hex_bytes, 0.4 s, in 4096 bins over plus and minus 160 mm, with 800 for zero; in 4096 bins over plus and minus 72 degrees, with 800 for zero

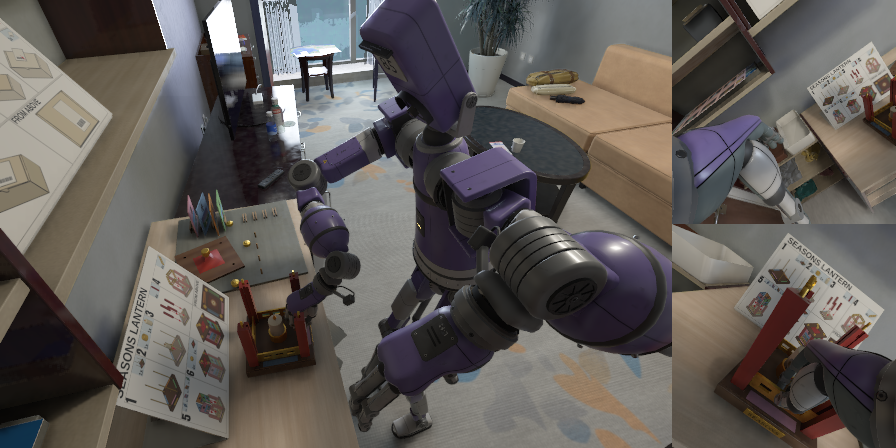R -126 828 580, -10 99 -3, -97 -10 -23, 0, tips 15 39 124, 21 55 124, 3 54 126, -10 40 66. L 67 431 210, 0 100 0, 97 0 23, 96, tips 15 12 123, 21 -106 124, 4 -106 125, -13 -107 122. Base. Camera 893, -3 63 77, 100 4 0

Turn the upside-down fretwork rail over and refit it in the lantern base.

8057FD834800800800FFD7FC7AB818804833810802836815800800800800800800800800800000800800800800800800800800800800800800800800800
